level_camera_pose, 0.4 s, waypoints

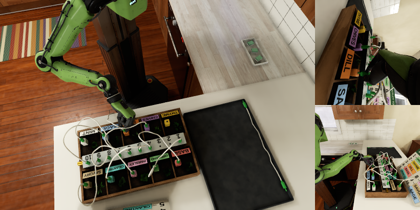R -171 883 302, -20 71 -68, 94 -4 -33, 1, tips 15 35 124, 16 57 125, 7 45 63, -10 43 56. Base. Camera 1934, -2 90 43, 100 2 0
R457721326480571432594496467001t500500500i500500500m500500500r500500500 B500500500

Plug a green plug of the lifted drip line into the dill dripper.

R458722327479572434594495465000t501517494i503483494r500499501
